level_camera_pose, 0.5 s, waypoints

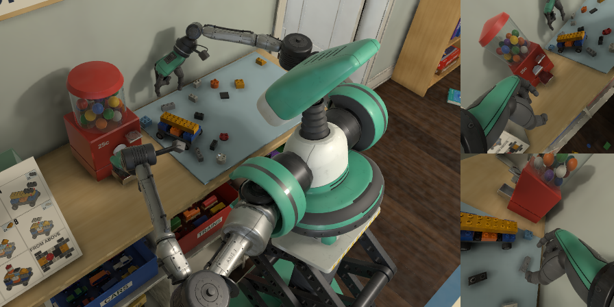R -143 1039 1280, 1 100 -1, -86 0 -50, 41, tips 15 8 124, 15 85 125, 7 43 74, -10 41 64, -22 40 59. L -182 961 815, 1 100 1, 44 0 -90, 29, tips 15 -17 124, 15 -77 126, 6 -44 74, -10 -40 66, -22 -39 59. Base. Camera 1140, 5 72 69, 100 -6 0
R464760570501600499414500450041t500500500i500500500m500500500r500500500l500500500 L454740454501600501544500410029t500500500i500500500m500500500r500500500l500500500 B500500500

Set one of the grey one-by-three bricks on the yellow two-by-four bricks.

R463770573500600500411501454041i500501501m500500501r500499502l501499501 Lt500500501
